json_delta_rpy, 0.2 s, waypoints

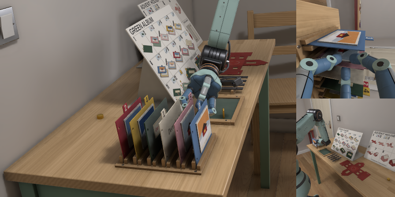R 381 502 85, -2 97 -24, 56 22 80, 17, tips 0 -16 146, 14 8 146, -14 8 146. Base. Camera 107 1459 503, 36 -86 -35, -93 -35 -11

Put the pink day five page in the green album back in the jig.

{"arm": {"position": {"x": -0.1, "y": 10.6, "z": -3.0}, "rotation": {"roll": 0.0, "pitch": 0.0, "yaw": -0.1}, "thumb": {"thumb_x": 0.0, "thumb_y": -0.1, "thumb_z": 0.0}, "index": {"index_x": -0.1, "index_y": 0.6, "index_z": 0.4}, "middle": {"middle_x": 0.1, "middle_y": 0.6, "middle_z": 0.4}}}
